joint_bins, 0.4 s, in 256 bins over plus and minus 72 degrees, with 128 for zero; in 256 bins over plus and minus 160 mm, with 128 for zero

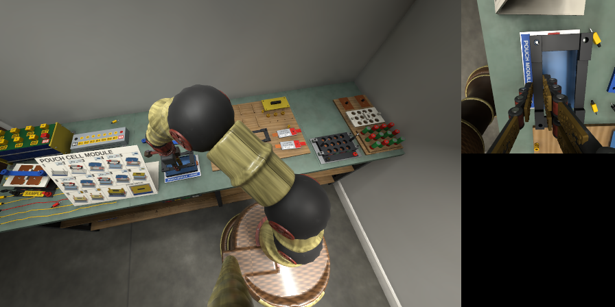R joints -48 21 34 89 0 35 131, 408 423 111, 0 0 -100, 99 12 0, 17. Torso joints 272. Camera 39 192 942, 45 -5 -89, -9 -100 0

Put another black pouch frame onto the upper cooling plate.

128 129 128 128 128 127 128 18 128
